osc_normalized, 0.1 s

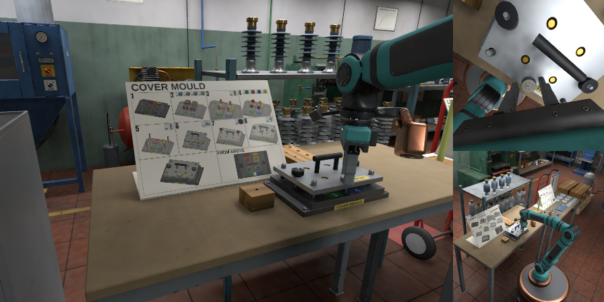R 377 -158 72, 0 0 -100, 57 -82 0, 41. Base. Camera 81 434 315, 75 -60 -30, -62 -78 1

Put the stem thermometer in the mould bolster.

[-0.005, 0.002, 0.031, -0.002, 0.003, 0.000, 0.15, 0.000, 0.000, 0.000]
